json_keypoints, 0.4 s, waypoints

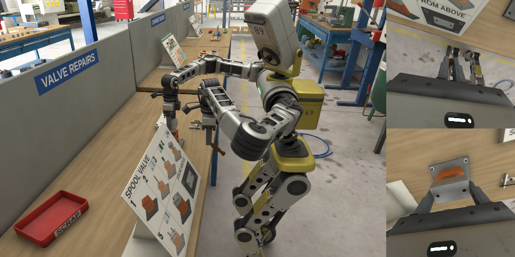R 501 -47 142, 1 1 -100, -6 -100 -1, 80. L 313 217 216, 0 0 -100, 0 -100 0, 11. Base. Camera 287 1079 742, 9 -87 -48, -100 -9 -1
{"right": {"points": [500.6, -47.3, 262.2, 504.3, 3.1, 142.5, 498.3, -96.5, 141.9]}, "left": {"points": [312.4, 216.9, 336.2, 312.7, 201.8, 216.2, 312.8, 232.5, 216.2]}, "base": [0.0, 0.0, 0.000]}

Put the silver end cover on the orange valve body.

{"right": {"points": [500.6, -47.6, 240.5, 503.8, -6.2, 120.6, 498.2, -88.3, 120.3]}, "left": {"points": [311.5, 217.4, 336.9, 312.5, 207.1, 216.9, 312.6, 227.1, 216.9]}}
